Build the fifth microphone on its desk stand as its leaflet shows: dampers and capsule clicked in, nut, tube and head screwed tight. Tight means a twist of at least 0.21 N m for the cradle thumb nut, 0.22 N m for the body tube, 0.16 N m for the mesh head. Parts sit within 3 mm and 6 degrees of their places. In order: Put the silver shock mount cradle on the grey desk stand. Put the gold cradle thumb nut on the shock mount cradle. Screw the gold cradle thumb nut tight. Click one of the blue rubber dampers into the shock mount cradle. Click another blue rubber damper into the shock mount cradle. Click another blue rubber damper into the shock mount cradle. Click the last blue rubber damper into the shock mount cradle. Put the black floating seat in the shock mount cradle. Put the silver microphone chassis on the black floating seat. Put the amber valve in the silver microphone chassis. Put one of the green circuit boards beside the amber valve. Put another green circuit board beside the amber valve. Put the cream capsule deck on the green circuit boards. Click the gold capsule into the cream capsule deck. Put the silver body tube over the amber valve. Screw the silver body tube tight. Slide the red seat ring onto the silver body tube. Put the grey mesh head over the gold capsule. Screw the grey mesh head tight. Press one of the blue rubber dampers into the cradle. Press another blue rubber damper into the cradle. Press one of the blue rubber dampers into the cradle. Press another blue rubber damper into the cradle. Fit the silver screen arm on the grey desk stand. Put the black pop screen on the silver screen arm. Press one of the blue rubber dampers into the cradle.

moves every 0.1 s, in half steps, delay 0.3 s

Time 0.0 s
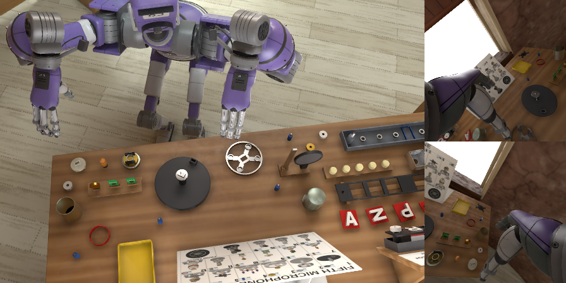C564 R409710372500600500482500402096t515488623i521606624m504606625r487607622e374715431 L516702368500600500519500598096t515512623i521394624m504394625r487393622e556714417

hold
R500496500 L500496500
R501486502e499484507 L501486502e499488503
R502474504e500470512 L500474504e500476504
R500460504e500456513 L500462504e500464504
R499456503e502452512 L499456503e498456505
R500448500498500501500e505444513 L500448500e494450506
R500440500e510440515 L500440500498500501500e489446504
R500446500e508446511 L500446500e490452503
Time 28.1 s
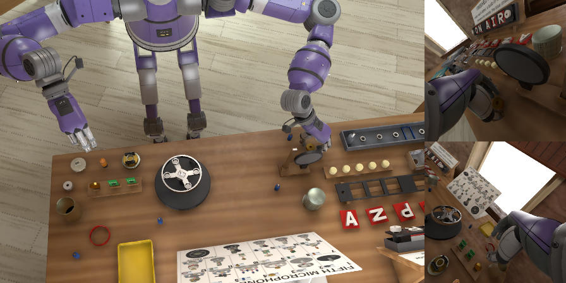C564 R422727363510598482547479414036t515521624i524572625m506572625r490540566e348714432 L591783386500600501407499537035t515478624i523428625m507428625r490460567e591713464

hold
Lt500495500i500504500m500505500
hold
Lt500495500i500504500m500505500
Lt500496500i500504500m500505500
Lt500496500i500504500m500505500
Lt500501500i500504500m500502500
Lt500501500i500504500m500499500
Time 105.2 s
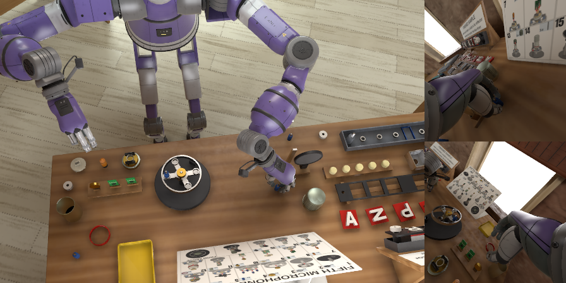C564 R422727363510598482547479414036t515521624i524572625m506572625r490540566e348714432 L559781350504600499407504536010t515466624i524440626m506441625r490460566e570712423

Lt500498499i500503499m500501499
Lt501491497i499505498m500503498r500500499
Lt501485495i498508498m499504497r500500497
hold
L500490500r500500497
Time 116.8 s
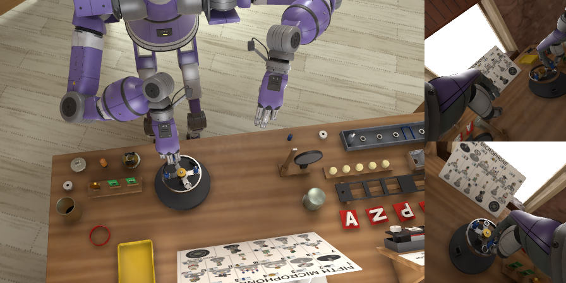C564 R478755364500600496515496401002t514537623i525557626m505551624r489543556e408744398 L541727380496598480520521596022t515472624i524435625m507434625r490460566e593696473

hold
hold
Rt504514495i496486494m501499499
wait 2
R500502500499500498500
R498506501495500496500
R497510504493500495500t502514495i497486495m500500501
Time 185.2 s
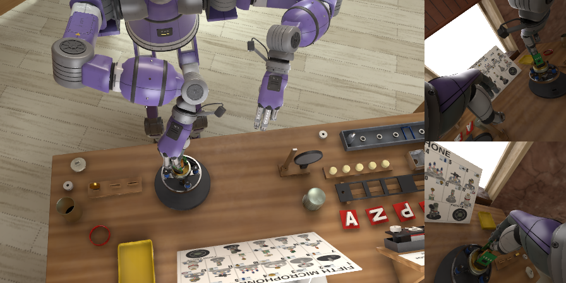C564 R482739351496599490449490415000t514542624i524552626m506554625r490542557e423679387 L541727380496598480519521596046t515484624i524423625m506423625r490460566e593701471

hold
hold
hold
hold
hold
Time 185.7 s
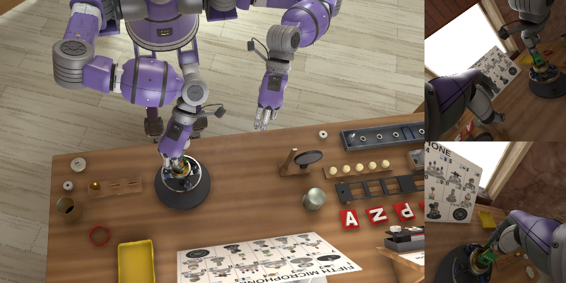C564 R482739351496599490449489415000t514542624i524552626m506554624r490542557e423679387 L541727380496598480519521596046t515484624i524423625m506423625r490460566e593702471

Rt502509497i499495498m500496498
Rt500499500i500499500m500499500
Ri500501500m500501500
Rt500499500i500502500m500502500
Rt500499500i500503500m500503500
Rt500498500i500503500m500503500
Rt500494499i500505499m500505500r500499503
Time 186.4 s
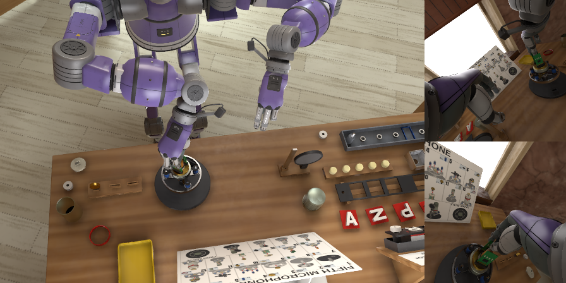C564 R482739351496599490449490415000t514540625i524553626m506555625r490542557e423679387 L541727380496598480519521596046t515484624i524423625m506423625r490460566e593701471

Rt501493499m500503500r500499505
Rt501493500m500501501r500499505
Ri500501500r500499506
R500500500t501496501m500499500
Rr500499503
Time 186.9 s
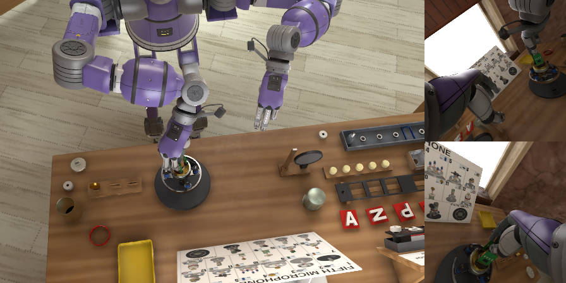C564 R482739351496599490449490415010t515535623i524559625m506560625r490541560e423679387 L541727380496598480519521596046t515484624i524423625m506423625r490460566e593701471

R500490500500498500500t500497501
R498468501500494500500r500500501
R489458501502480499500t500500501
R479464503506456499500t500502500
R469476506511438499500t500503500e406488512
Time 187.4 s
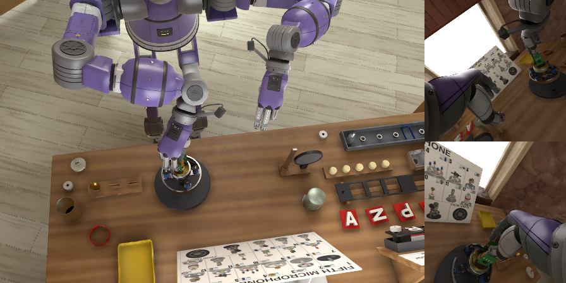C564 R482738351496599490449490415012t516532624i524560625m506559625r490540565e423679387 L541727380496598480519521596046t515484624i524423625m506423625r490460566e593702471

R466486505511434499500e399498516
R464492506509436500500e403508519
R463496507508442502500e411512521
R470498507507458501500
R484498504504480500500
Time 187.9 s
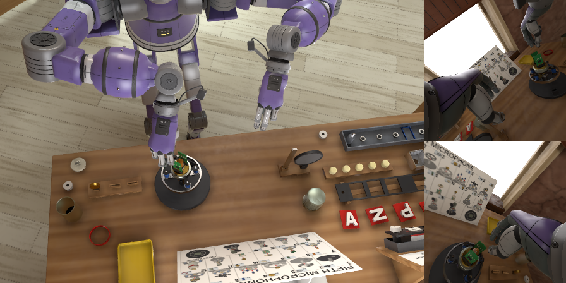C564 R476730352500600496491496400011t516534625i524560625m506559625r490540566e400676391 L541727380496598480519521596046t515484624i524423625m506423625r490460566e593701471

hold
R502500499500500500500
hold
R488508502500498500500t499494500i500506500m500506500
R467518507500496500500t499489500i500511500m500512500
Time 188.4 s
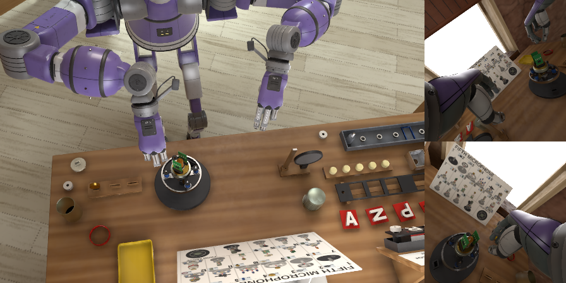C564 R471730354500600500515500401011t516534625i524560625m506559625r490540566e392678393 L541727380496598480519521596046t515484624i524423625m506423625r490460566e593701471

R440534512500492500500t500484500i500516500m500516500
R417548518500488500500t500482500i500517500m500517500
R401558522501484502500t500485500i500514500m500514500e399542553
R395562525501480502500e398542567
R397562524500476500500e400548580
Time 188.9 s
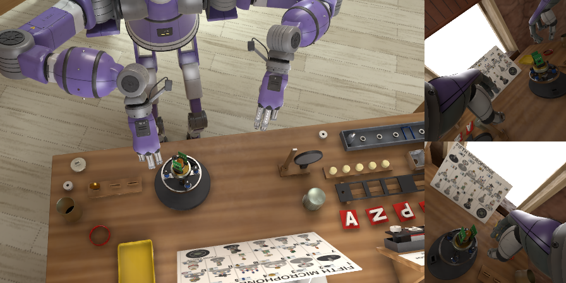C564 R465733355500600499519499402031t515524625i524570625m506571625r490540566e385681395 L541727380496598480519521596046t515484624i524423625m506423625r490460566e593701471

R397562524502476499500e407550589
R392562523500476500500e417546598
R393564524501474502500
R393562524501474502500
R394562523501476502500
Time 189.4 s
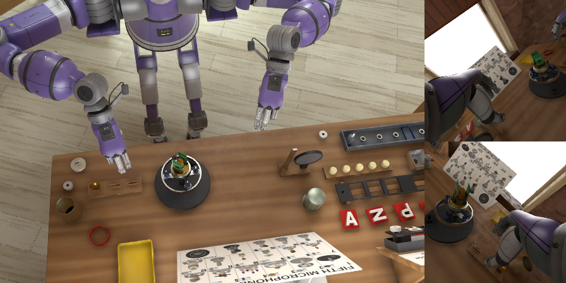C564 R439749360500600500536500407060t515509625i524584625m506584625r490540566e360692413 L541727380495598480519521596046t515484624i524423625m506423625r490460566e593701471

R396564523500478500500
R398568522500480500500
R418562517500484500500
R443558513501490502500
R467542507501494502500
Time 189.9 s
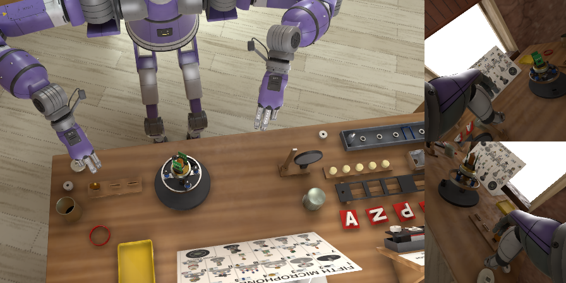C564 R409767367500600500557500418060t515509625i524584625m506584625r490540566e344703442 L541727380496598480519521596046t515484624i524423625m506423625r490460566e593702471

hold
hold
hold
R500500500
hold
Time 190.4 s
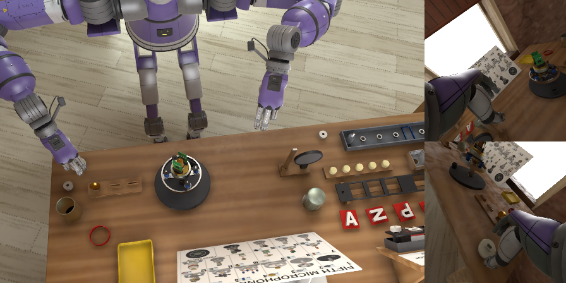C564 R398777369500600500562500422060t515509625i524584625m506584625r490540566e344705446 L541727380496598480519521596046t515484624i524423625m506423625r490460566e593702471

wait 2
R501516502
R501532502
R501536502
R500528500
R501516502
hold
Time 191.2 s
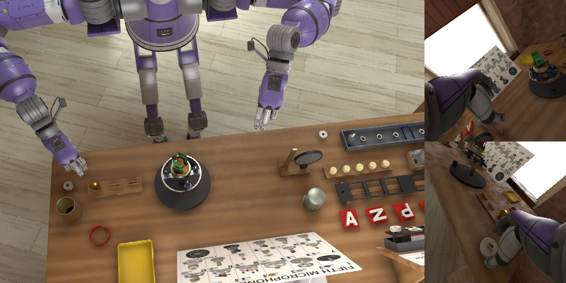C564 R398780370500600500562500422060t515509625i524584625m506584625r490540566e344705445 L541727380496598480519521596046t515484624i524423625m506423625r490460566e593702471

hold
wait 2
Rt500506500i500495500m500495500
hold
Ri500495500m500495500
Rt500504500i500495500m500495500
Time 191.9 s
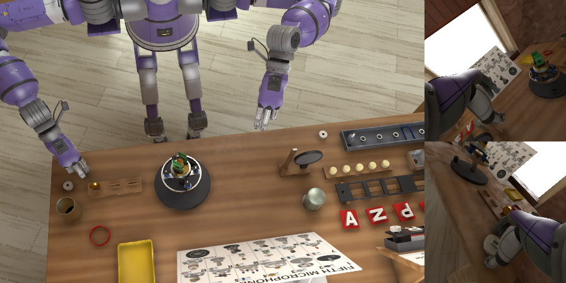C564 R398784370500600500562500422060t515509625i524584625m506584625r490540566e344705443 L541727380496598480519521596046t515484624i524423625m506423625r490460566e593702471

Rt500504500i500495500m500495500
Rt500504500i500495500m500495500
Rt500499500i500499500m500495500
Rt501505499i500499500m500499500
Rt501512498i499496499m500497499r500500497
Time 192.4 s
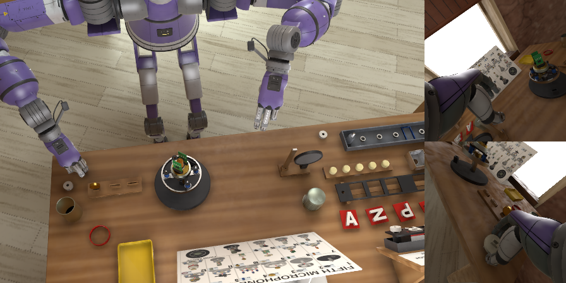C564 R398784370500600500562500422046t515516625i524576625m506577625r490540566e344705443 L541727380496598480519521596046t515484624i524423625m506423625r490460566e593702471

Rt501517497i499494499m500496498
R500492500t501514498i499493499m500494498r500500497
R499476498t501514498i499492499m500492498r500500497
R504450498500506500500
R508422498500512500500r500500497
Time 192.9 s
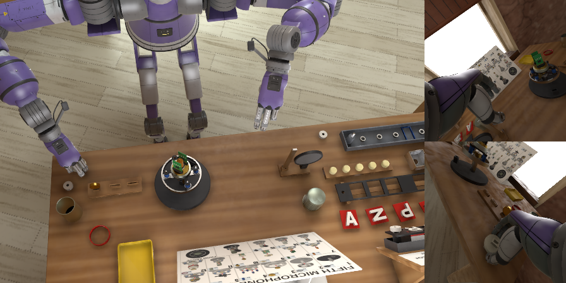C564 R398784370500600500562500422043t515518624i524575625m506576625r490540563e344705443 L541727380496598480519521596046t515484624i524423625m506423625r490460566e593702471

R519400497500520500500
R536388494500526500500t500515498r500501497
R560394488500530500500
R584410484500534500500
R605430479500536500500r500501498e534460395 Le502500499
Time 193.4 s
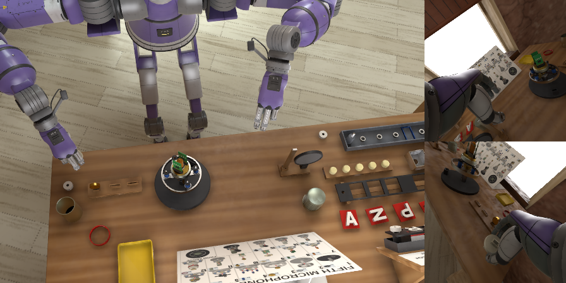C564 R401766369500600500554500416042t515518624i524574625m506575625r490540559e343704448 L541727380496598480519521596046t515484624i524423625m506423625r490460566e593702471

R619448476499538498500e555450372
R623460474499540498500e579444361
R624468478502540499500e601444363
R628466476499540498500
R626470477500540500500
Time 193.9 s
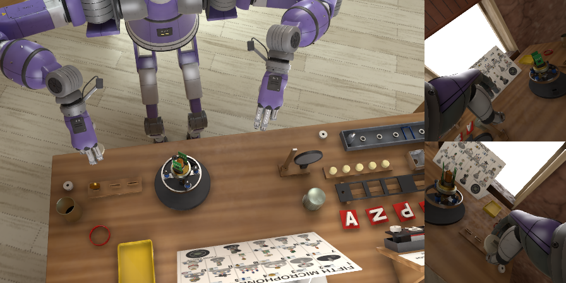C564 R425746365500600500525500403042t514518625i524574625m506575625r490542556e350696428 L541727380496598480519521596046t515484624i524423625m506423625r490460566e593702471

R628466476499538498500e648456403
R626468477500536500500e650460425
R623468479499532498500e648464446
R621470480500528500500
R600472482498520501500
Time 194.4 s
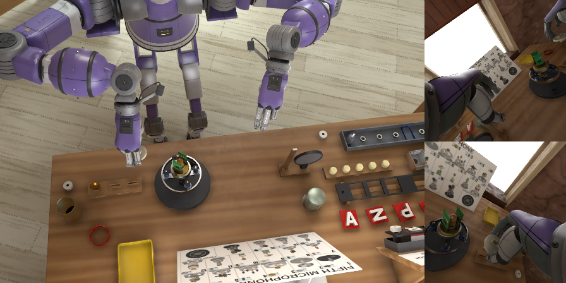C564 R460737358500600500487500401042t514518625i524574625m506575625r490542556e389681394 L541727380496598480519521596046t515484624i524423625m506423625r490460566e593702471

R575480487500512500500
R544488492499508498500
R516496496
R504500498
hold
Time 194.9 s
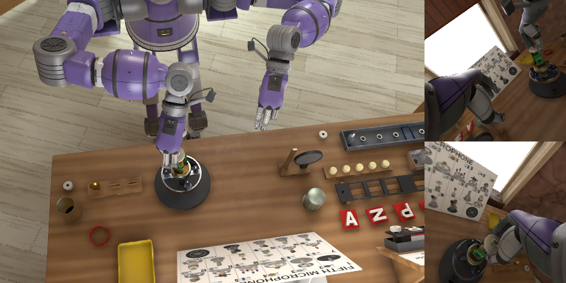C564 R483731354500600500470500405042t514518625i524574625m506575625r490542556e416678388 L541727380496598480519521596046t515484624i524423625m506423625r490460566e593702471

R500500500
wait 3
R500502500t502515498r500501500
R501508502
R499512503
R499512503
R499512503
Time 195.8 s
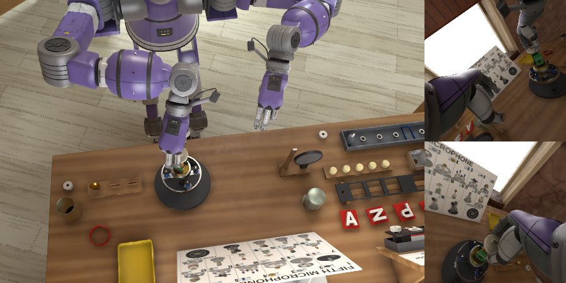C564 R483731354500600500470500405042t515518625i524574625m506575625r490543556e416678388 L541727380496598480519521596046t515484624i524423625m506423625r490460566e593702471

R501512502500502500500
R501512502
R500512500
R500512500
R500512500
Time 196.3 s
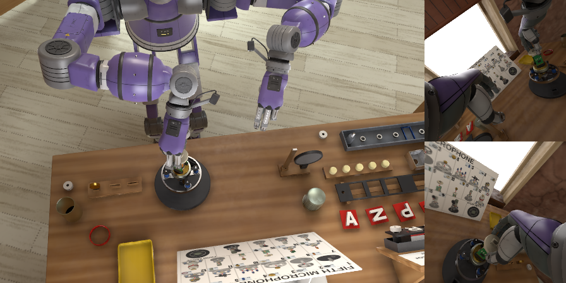C564 R484735354500600500469500405042t515518625i524574625m506575625r490543556e416680387 L541727380496598480519521596046t515484624i524423625m506423625r490460566e593702471

R500510500
R500500500
hold
hold
hold
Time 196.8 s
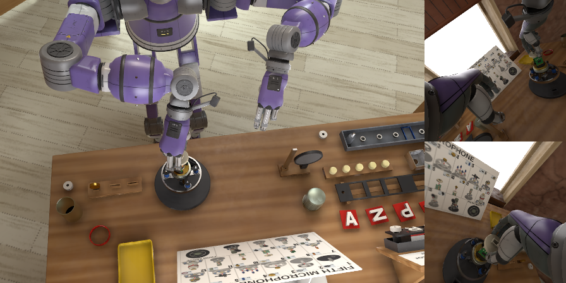C564 R484736354500600500469500405042t515518625i524574625m506575625r490543556e416681387 L541727380496598480519521596046t515484624i524423625m506423625r490460566e593702471

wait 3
Rt500514497i500493499m500494499
Rt500507499i500497500m500497500
Rt500499500i499500500m500499500
Ri499501500m500501500
Rt500498500i500502500m500502500
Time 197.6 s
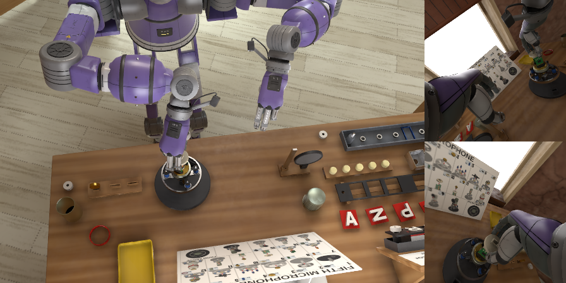C564 R484736354500600500469500405042t515518625i524574625m506575625r490543556e416681387 L541727380496598480519521596046t515484624i524423625m506423625r490460566e593702471

Rt500498500i500502500m500503500
Rt500497500i500503500m500503500
Rt500494500i500506500m500506500r500498504
Rt500496500i500506500r500499505
Rr500499505
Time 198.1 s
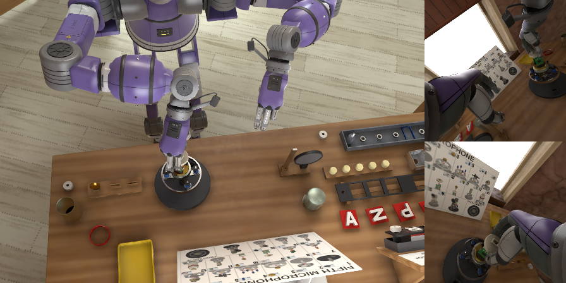C564 R484736354500600500469500405048t515514625i524577625m506578625r490543556e416681387 L541727380496598480519521596046t515484624i524423625m506423625r490460566e593702471

Rr500499505
Rr500499505
Rr500499504
hold
R500498500
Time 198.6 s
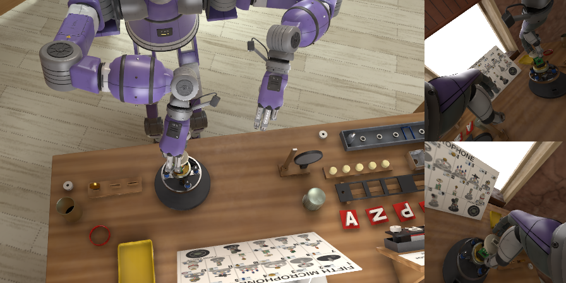C564 R484736354500600500469500405058t515510625i524583625m506583625r490541563e416681387 L541727380496598480519521596046t515484624i524423625m506423625r490460566e593702471

R495486498
R486466499500498500500
R455476497500494500500
R415508494500488500500
R385542490500482500500e375526521
R378558489500478500500e370532532
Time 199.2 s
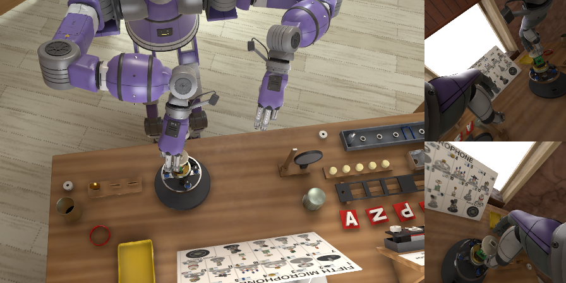C564 R482733354500600500470500405058t515510625i524583625m506583625r490540566e415679388 L541727380496598480519521596046t515484624i524423625m506423625r490460566e593702471

R381562490500476500500e374536544
R379564491500474500500e376542556
R382564492500474500500
R382566492501474502500
R385564490500476500500
